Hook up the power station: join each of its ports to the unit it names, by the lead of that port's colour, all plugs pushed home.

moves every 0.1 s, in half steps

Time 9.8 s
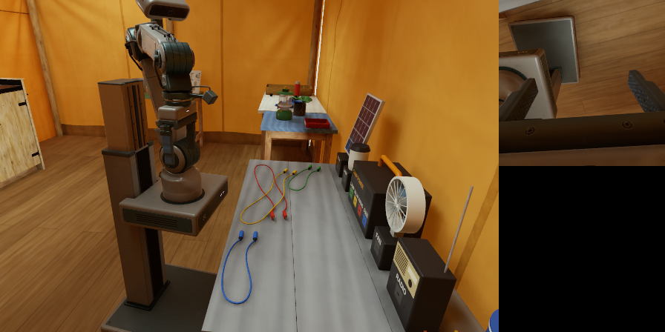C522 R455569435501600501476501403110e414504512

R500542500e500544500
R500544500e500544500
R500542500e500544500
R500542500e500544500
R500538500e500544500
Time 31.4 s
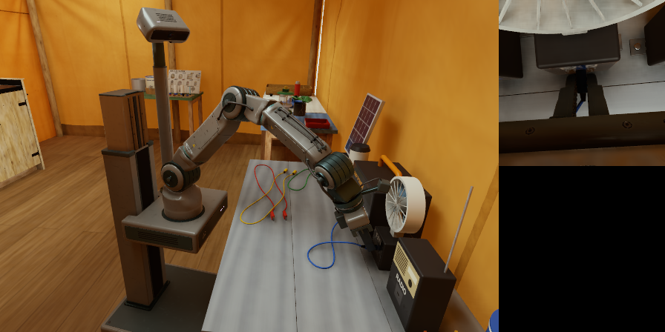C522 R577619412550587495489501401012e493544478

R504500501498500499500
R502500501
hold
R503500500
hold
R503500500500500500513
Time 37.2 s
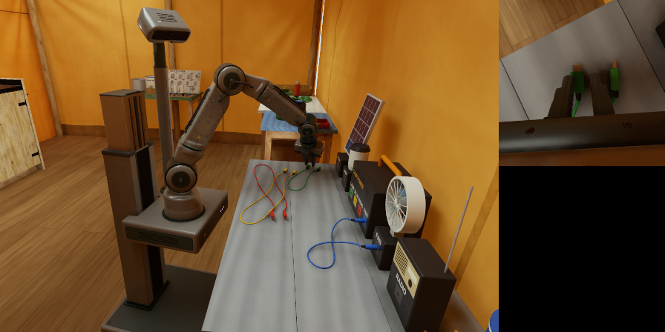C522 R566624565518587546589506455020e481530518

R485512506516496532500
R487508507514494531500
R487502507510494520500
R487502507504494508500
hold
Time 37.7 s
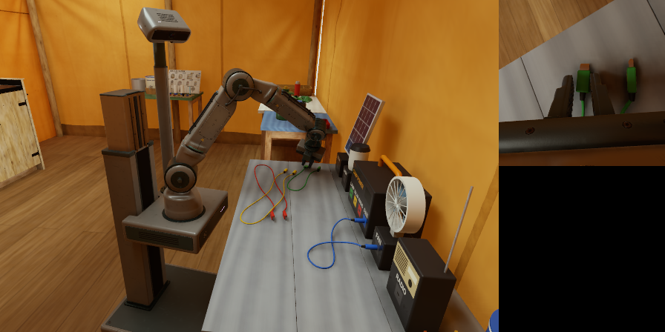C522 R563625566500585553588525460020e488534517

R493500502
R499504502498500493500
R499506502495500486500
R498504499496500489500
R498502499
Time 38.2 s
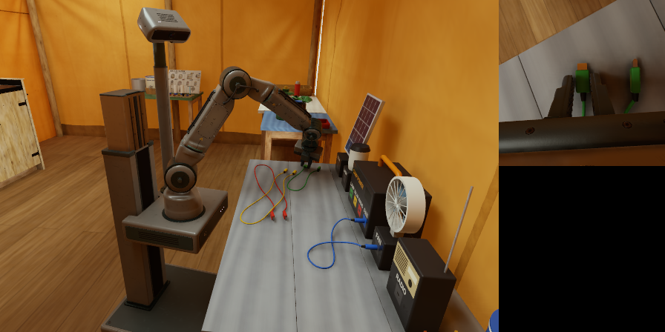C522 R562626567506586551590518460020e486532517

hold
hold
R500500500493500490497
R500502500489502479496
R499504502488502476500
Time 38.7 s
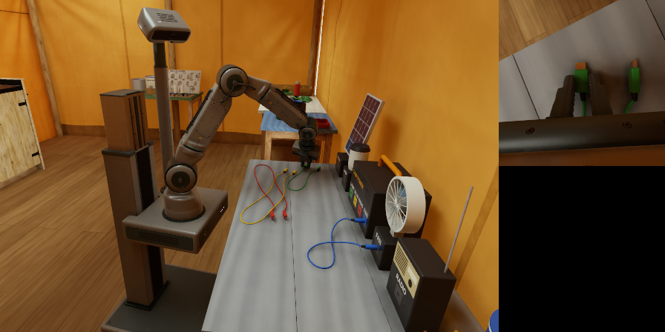C522 R562627567512587548590510459017e483531518

R498506499490500480500
hold
R500502500498500496500
hold
R500500500
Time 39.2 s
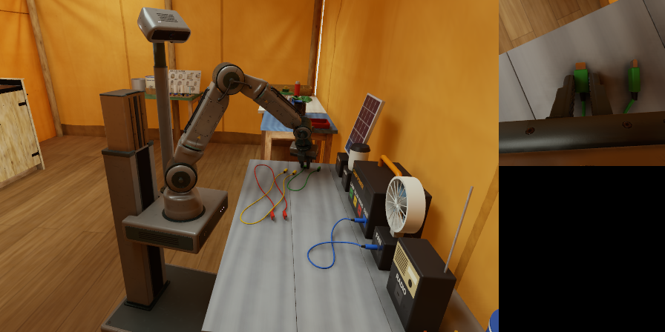C522 R562627567520587544591500458017e480529519

R500496500500500500492
R500472500500506500492
R502446494500512500492
R505436474501522498500
R509448446503532500500
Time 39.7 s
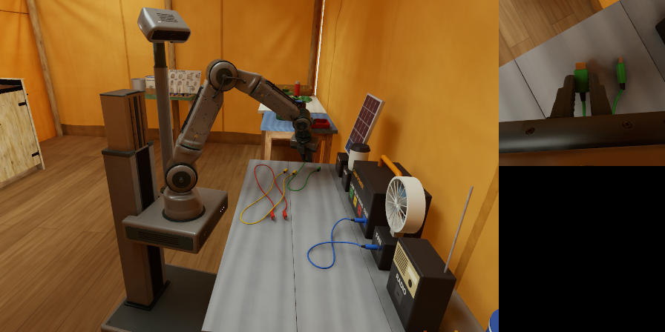C522 R563619565524587542587500451016e474527518

R511468420504538498500
R513488407502540497500
R513498401502540497500
R513500401502540497500
R513500401504540495500
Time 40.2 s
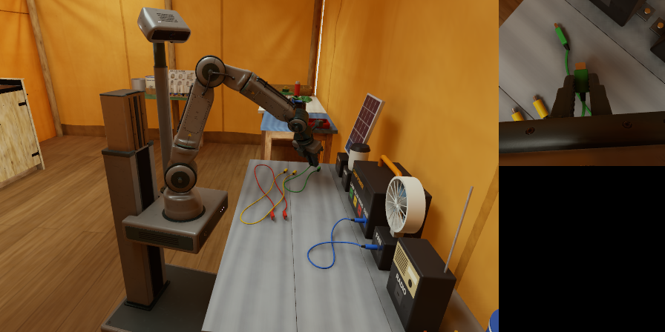C522 R566615539541585533562500421016e466523514

R514500400504540495500
R512500399501540496500
R512498399501540496500
R511498400501540496500
R511498400501540496500
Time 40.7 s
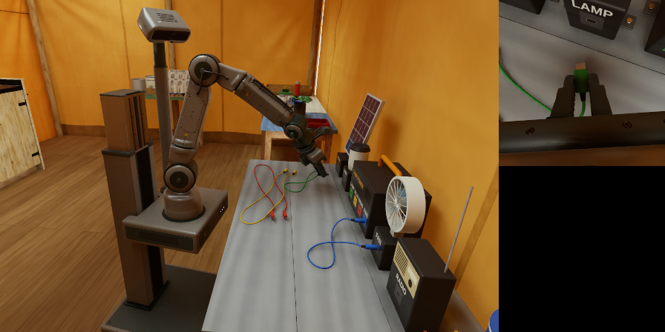C522 R569614513554582517530500405016e463522510

R511500400501540496500
R511500400499540494500
R519508406499538494500
R527516422501536496500
R536524450500530497500
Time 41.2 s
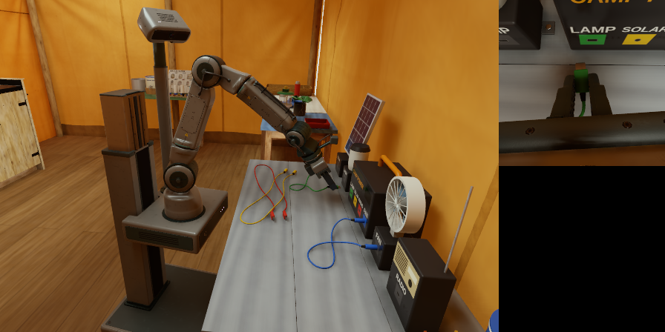C522 R573616492560580500500500400016e466523509

R538526476498522499500e549518522
R525520494e535512520
R511508499e514506508
hold
hold
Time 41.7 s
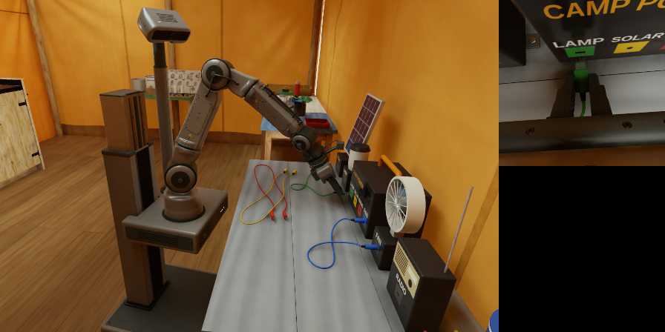C522 R579620489560580494490500400016e473526512

R507498500500502500500
R512496497
R515498497
R514498498
R513500500
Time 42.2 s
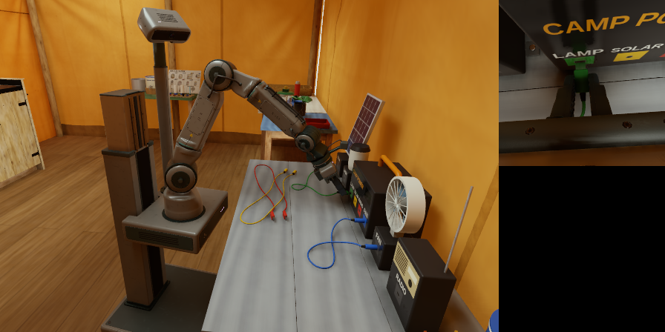C522 R582619488560580493489500401016e475527512

R513500500
R517500498501500498500
R522502497501500496500
R528502496499500494500
R531502496499500494500
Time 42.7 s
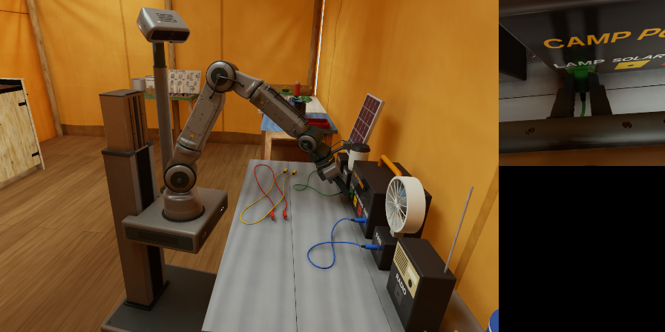C522 R584619488560580494489500401016e477528512

R528502496
R527502498
R516500499498502496500
R506500499498502499500
R503500500500502500500
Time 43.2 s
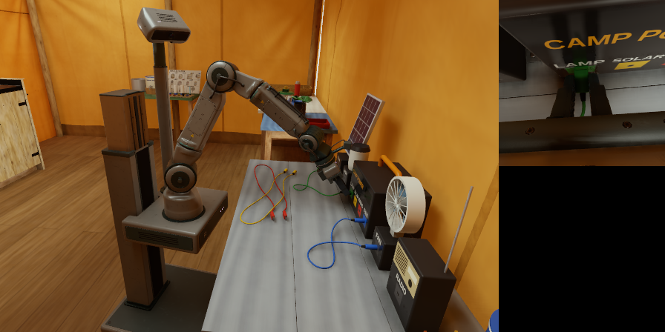C522 R584619488560580494489500401016e477528512

hold
hold
R503500500500500500510
R500500500500500500509
R497500500
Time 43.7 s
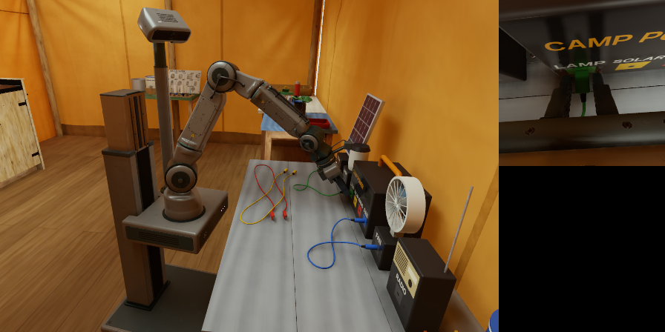C522 R584619488559580494489500401025e477528512

R494494501
R484478501
R471460505
R460444520498492499500
R461442538499484502500
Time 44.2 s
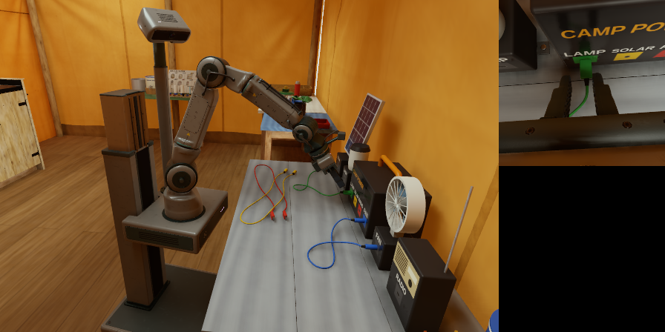C522 R578610491560580495493500400025e469524513

R476460555498474503500
R492484570496466505500
R504500574496464505500
R506500575496462505500
R506502575495462504500
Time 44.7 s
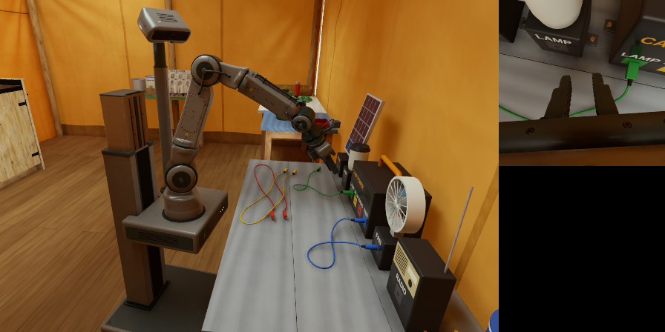C522 R576607507557582509519497402025e464523512

R504502574495462504500
R504502574495464504500
R504500574496464502500
R504502574496462502500
R505500572496462502500
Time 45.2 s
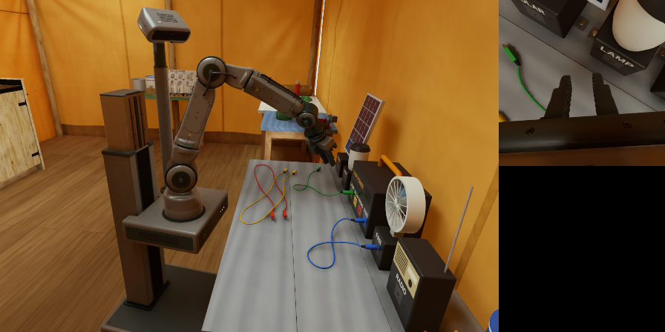C522 R577607527548584524554493416025e468524514

R504502574496464502500
R504502574496464502500e522508517
R502502572494462501500
R502506572494462501500
R501522568496464499500
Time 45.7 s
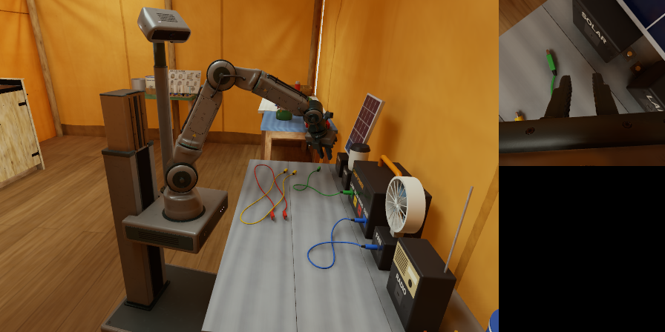C522 R578608546538586534578490438025e474526517

R499540560498466499500
R498550546500472500500
R498546532500480500500
R498528516500488500500
R499512504500496500500
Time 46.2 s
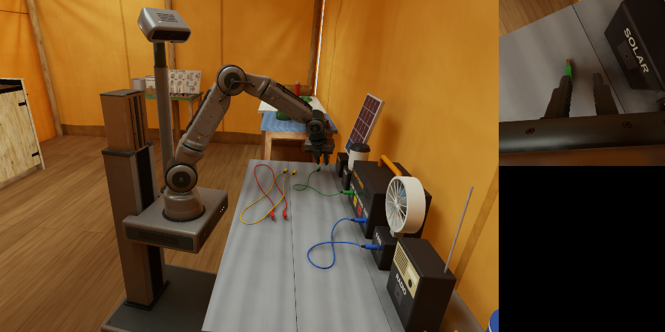C522 R578618555531587540588490454025e482530519

hold
hold
R504506505499500502494
R506514509496498502500
R506518512
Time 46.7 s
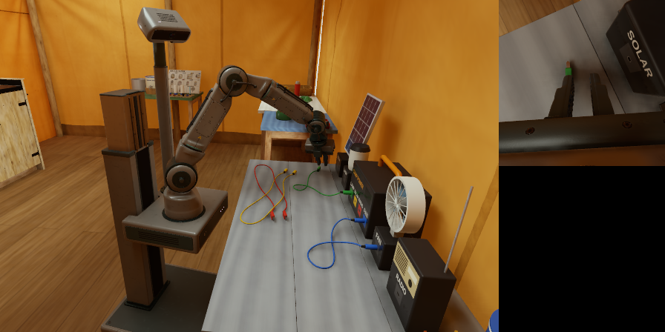C522 R579620557530587538589490455019e483531519

R503518510
R500516507
R499514504
R496506502
R492502504502500501500
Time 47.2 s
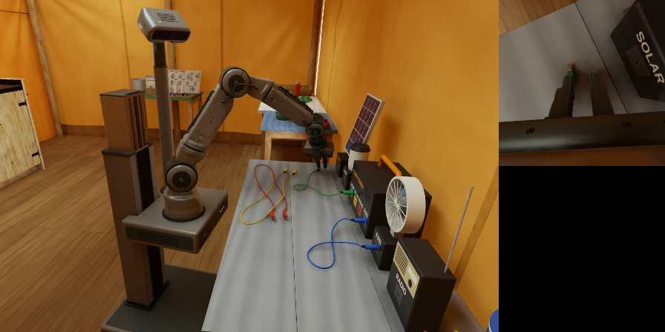C522 R579623558530587539589489455019e485532520

R485502506504500508500
R480504510508500519500
R481510508514500528500
R485512506516500532500
R488512506516498532500
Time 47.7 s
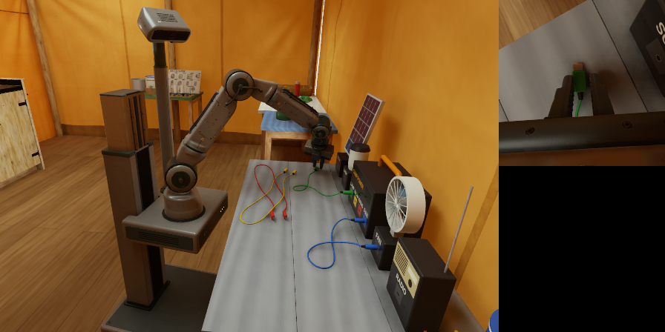C522 R574624560512587547589512456019e489534519

R487508507514496531500
R487504507510494520500
R487500507504494508500
R489500504
R493502502
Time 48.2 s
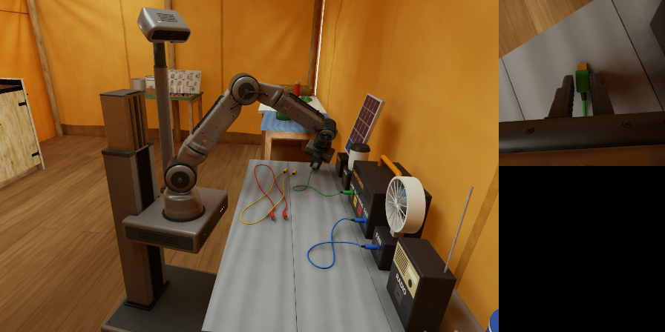C522 R571625562500585552588524460019e494538518

R499504502498500493500
R499506502495500486500
R499504502496500489500
hold
hold
